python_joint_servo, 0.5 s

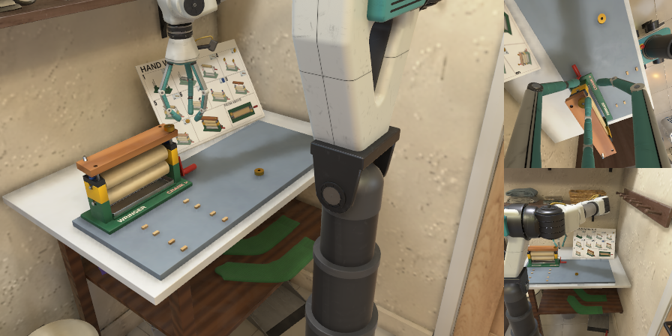R joints 92 41 -105 109 87 -77 -56, 553 -146 223, 0 0 -100, -57 82 0, 40, tips 0 -26 200, 23 13 199, -23 13 199. Torso joints 506. Base. Camera -306 624 706, 56 -67 -49, -77 -63 -3
arm.servo_j([1.607, 0.711, -1.828, 1.911, 1.512, -1.342, -0.977])
arm.gripper.move(0.040)
arm.move_thumb(0.000, -0.026, 0.200)
arm.move_index(0.023, 0.013, 0.199)
arm.move_middle(-0.023, 0.013, 0.199)
torso.move(0.506)
base.move(0.000, 0.000, 0.000)

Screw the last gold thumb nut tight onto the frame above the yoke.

arm.servo_j([1.520, 0.906, -1.932, 2.061, 1.341, -1.232, -1.394])
arm.move_index(0.022, 0.013, 0.199)
arm.move_middle(-0.022, 0.013, 0.199)
